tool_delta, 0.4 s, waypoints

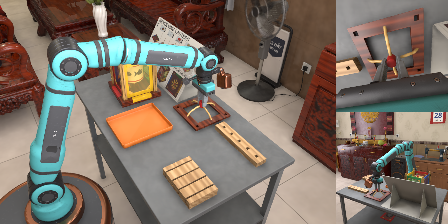R 150 852 1118, 0 100 0, -51 0 86, 23. Base. Camera 918, -1 63 78, 100 1 0

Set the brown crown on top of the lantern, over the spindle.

R573507364500500501487 B500500500
